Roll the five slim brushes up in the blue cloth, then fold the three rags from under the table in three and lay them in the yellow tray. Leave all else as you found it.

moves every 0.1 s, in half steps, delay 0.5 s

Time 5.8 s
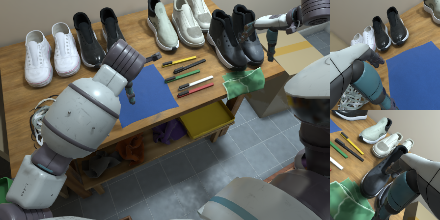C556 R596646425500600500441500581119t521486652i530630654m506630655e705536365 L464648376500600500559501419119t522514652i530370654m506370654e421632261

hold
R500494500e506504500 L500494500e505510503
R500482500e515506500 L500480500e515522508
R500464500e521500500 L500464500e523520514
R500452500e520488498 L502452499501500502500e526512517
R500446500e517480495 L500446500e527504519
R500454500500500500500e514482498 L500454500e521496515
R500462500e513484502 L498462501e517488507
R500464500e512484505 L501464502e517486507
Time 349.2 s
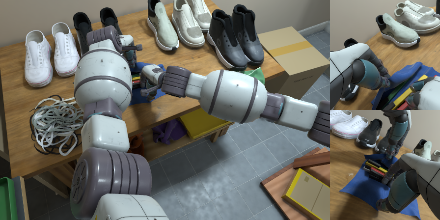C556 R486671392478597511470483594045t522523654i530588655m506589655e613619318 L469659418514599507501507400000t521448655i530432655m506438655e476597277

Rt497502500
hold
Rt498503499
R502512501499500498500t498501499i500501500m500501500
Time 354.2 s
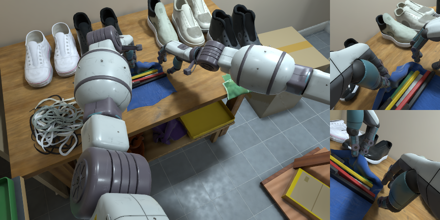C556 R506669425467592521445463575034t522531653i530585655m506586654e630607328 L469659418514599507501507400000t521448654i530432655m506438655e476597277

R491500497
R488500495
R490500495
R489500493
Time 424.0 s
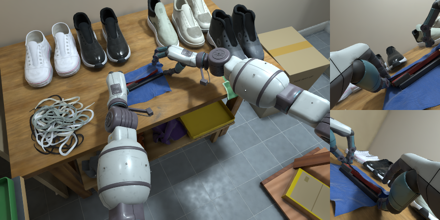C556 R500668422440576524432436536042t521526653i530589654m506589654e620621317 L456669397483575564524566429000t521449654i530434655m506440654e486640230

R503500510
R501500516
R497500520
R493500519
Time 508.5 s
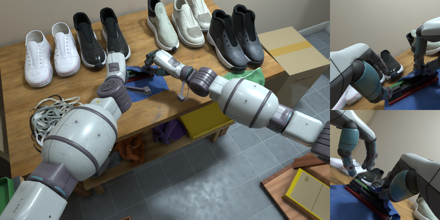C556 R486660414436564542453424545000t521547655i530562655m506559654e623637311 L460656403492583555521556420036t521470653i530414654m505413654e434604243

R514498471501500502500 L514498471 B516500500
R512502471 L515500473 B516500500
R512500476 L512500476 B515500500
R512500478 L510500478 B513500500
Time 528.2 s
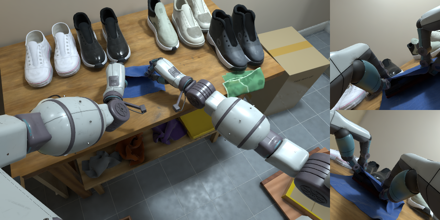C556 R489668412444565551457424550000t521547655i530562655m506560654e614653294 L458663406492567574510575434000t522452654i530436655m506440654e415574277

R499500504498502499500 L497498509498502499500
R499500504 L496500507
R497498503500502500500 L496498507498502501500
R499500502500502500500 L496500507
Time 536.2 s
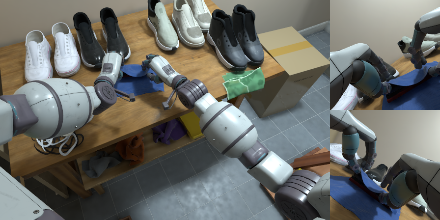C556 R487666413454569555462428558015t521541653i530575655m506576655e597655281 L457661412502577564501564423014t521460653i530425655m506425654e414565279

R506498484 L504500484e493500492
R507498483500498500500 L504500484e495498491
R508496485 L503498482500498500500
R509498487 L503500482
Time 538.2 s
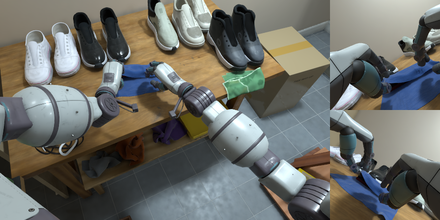C556 R491666403452569554460428557015t521541653i530575655m506576655e605656276 L458662402501576565503564424014t521460653i530425655m506425654e412559279

L490484495470520505500
L491486497470520505500
L489484499470518505500
L491486497470518505500
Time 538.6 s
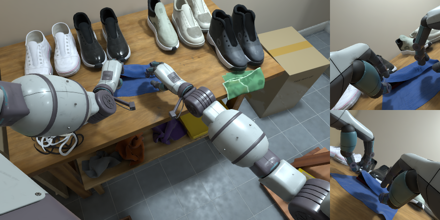C556 R491666403452569554460428557015t521541653i530575655m506576655e605656276 L458661401502581559499559419014t521460653i530425655m506425654e414551284

L493486498470518505500
L494490500471516507500
L496492501473512506500
L501496502478508504500
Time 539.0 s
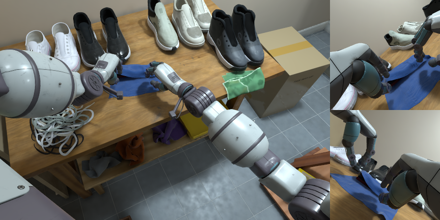C556 R491666403452569554460428557015t521541653i530575655m506576655e605656276 L456658400506591540484541410014t521460653i530425655m506425654e414538285

L501498502485504505500
L502500501489502503500
L502498501489502503500
L501500502485502505500e513494517
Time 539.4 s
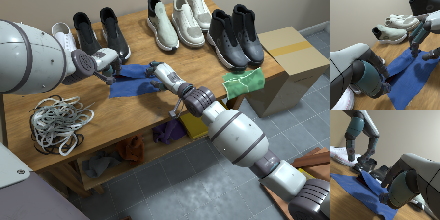C556 R490666403452569554460428557015t521541653i530575655m506576655e605656276 L454657398505598519472520406014t521460653i530425655m506425654e416529288

L500502506478502509500e504514507
L497506505470502511500
L494504508474494512500e511514516
L499506502485484506500e522490525
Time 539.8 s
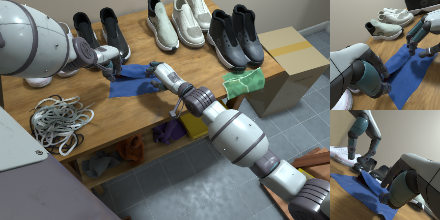C556 R491666403452569554460428557015t521541653i530575655m506576655e605656276 L454656398503600508468509406014t521460653i530425655m506425654e421523294

L502502501497480503500
L500496500502478501500e526464524
L501504496504478501500e508486506
L498508494504476499500e491506492
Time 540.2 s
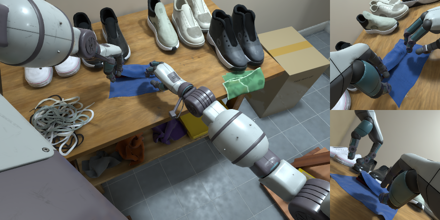C556 R490666403452569554460428557015t521541653i530575655m506576655e605656276 L454657398497600491468490406014t521460653i530425655m506425654e423526297

L498500501506472500500e473526473
L501506498506470500500e453558454
L500506500508468500500e449574448
L500504500508468500500e458576452
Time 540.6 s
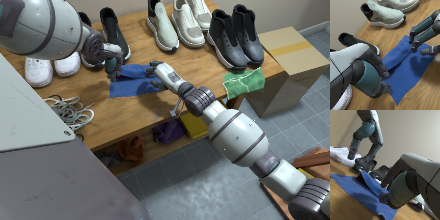C556 R491666403452569554460428557015t521541653i530575655m506576655e605656276 L454658398497599489483489402014t521460653i530425655m506425654e428521301

L500502500509466502500e468572457
L500502500509466502500
L499510498506466500500
L499504498504476501500
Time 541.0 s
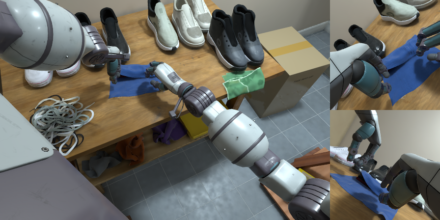C556 R491666403452569554460428557015t521541653i530575655m506576655e605656276 L454659398499600493505493400014t521460653i530425655m506425654e420530294

hold
L502502499
hold
hold
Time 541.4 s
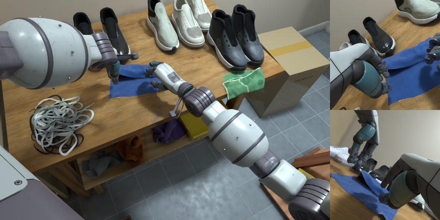C556 R491666403452569554460428557015t521541653i530575655m506576655e605656276 L454659398500600499530499405014t521460653i530425655m506425654e416542288

hold
R500500500499502498500 L500504500507500502500
R500502500497504497500 L502508499514500504500
R500502500496506493500e477502486 L503514497519502507500
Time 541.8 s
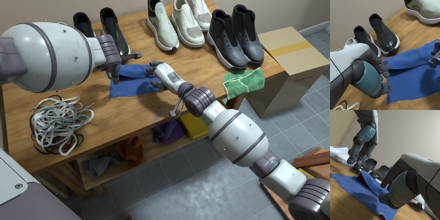C556 R490666403452569554460428557015t521541653i530575655m506576655e605656276 L454659398500600500534500406014t521460653i530425655m506425654e416543288

R499500502496508493500e473500487 L503514497524502510500
R499502502493510492500e471498488 L503516497528500508500
R499500502493510492500 L504516499528500508500
R498502501493510492500e474498491 L504518499528502510500
R498502501495510491500 L504520499528502510500
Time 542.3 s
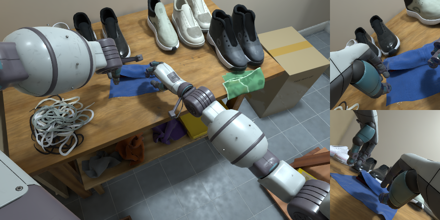C556 R491666403454571553460430559015t521541653i530575655m506576655e602656274 L454660398498600506534506406014t521460653i530425655m506425654e414548285

R501502502495508491500e480498496 L503520497528502510500
R500502500493508492500e483498499 L504516499528500508500
R501502502496508493500e490498503 L502514499521500508500
L502512499516500506500
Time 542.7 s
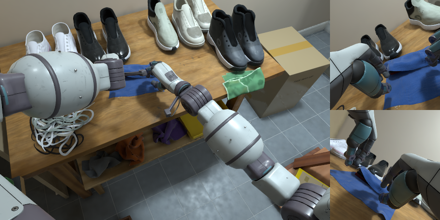C556 R491667404462576553460435565015t521541653i530575655m506576655e597656272 L455663399491597525532526409014t521460653i530425655m506425654e412560278

R500502500499502498500
hold
R500500500
hold
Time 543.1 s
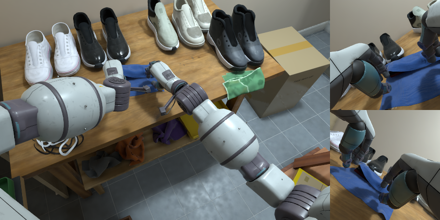C556 R491668404469580552461440569015t521541653i530575655m506576655e594656272 L455666399486590541529543415014t521460653i530425655m506425654e412569274

L500502500
R500502500e509502510 L500504500
R500504500e517502514 L500506500
R500508500e517502516 L500510500
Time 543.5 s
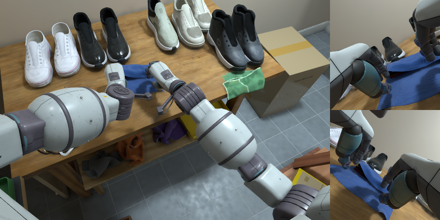C556 R491668404471581552461441571015t521541653i530575655m506576655e593655272 L455667399484587547528550418014t521460653i530425655m506425654e413573273

R500508500e515500514 L500512500
R500512500e514500512 L500516500
R501510502e514500512 L500514500
R500508500e515500514 L500510500
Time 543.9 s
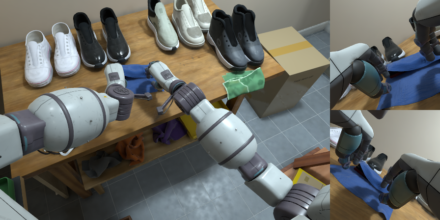C556 R491668404472581552461441571015t521541653i530575655m506576655e593655272 L455668399484587547528550418014t521460653i530425655m506425654e413574273

R500506500e515500514 L500506500
L500504500
hold
Rt500499501
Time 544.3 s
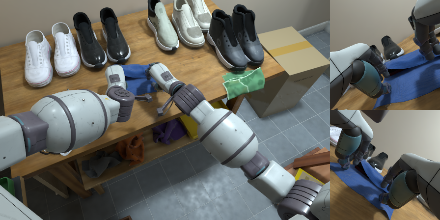C556 R491670404472581552461441571015t521541653i530575655m506576655e597656275 L455671399484587547528550418014t521460653i530425655m506425654e414575273

Lt500502500
Rt499498501
Re506500507 L499506502t500503500
R498504501t499497501e510500512 Lt500503501
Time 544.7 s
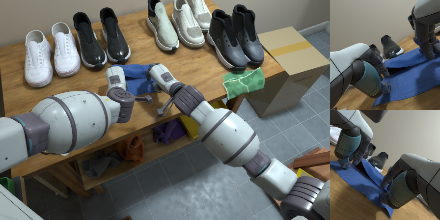C556 R491671404471581552461441571013t522542653i530575655m506576655e599656277 L455671399484587547528550418013t521458653i530425655m506425654e414576273

L501506502
Lt500504501
R499506502t500496501
Rt500495501 Lt501505501
R500506500 L500506500t501506502
R503504497e512500505 L503506495
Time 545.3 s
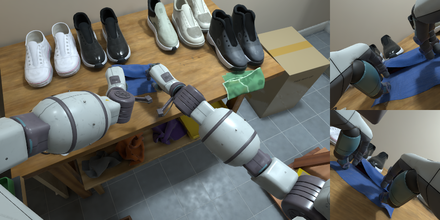C556 R491671404472581552461441571013t521543653i530575655m506576655e601656279 L455672399484587547528550418012t521457652i530425655m506425654e414576273

R506504492t500494501e523500508 L507506488502502501500
R510504484500498500500e531502507 L513504480t500508502e495502491
R512504478500496500500t499493501e537502504 L514504471t500509502e495502489
R514502477t499492501e539500503 L516504468t500510502e494504485
R515502479500498500500t499491501e539500503 L516506468502502501500e495504485
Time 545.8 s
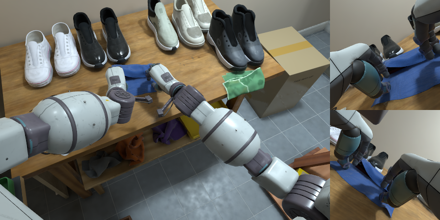C556 R491671403471581552461441571012t521543653i530575655m506576655e602656279 L455672399484587547528550418011t521456653i530425655m506425654e414576273

R514504477500496500500t499492501e539500503 L516506470t500510502
R514504477e539498503 L518508470
R514504477500498500500e539498503 L517508468500502500500t499510502
R513504475500496500500t499492502e539498503 L517508468
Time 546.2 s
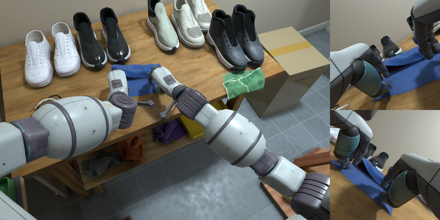C556 R493671400471581551460441570012t522543653i530575655m506576655e607656280 L458672395484586548527551418011t522457653i530425655m506425654e413576272

R514504477e539498505 L516508468502502499500t499510502
R512504478500496500500e537496504 L516506468502502501500t499511502
R512506478e530496497 L516506468
R514506477500498500500t499493502 L516506470500502500500t499511502
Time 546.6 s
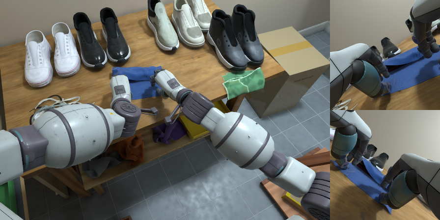C556 R497671395469580551459440569014t521541653i530575655m506576655e617655281 L461671388484585550526553419013t522458653i530425655m506425654e412577268

R511506480500498500500 L513508475500502500500t499511502
R509504487 L509508481
L505508490
R501506498t500492502
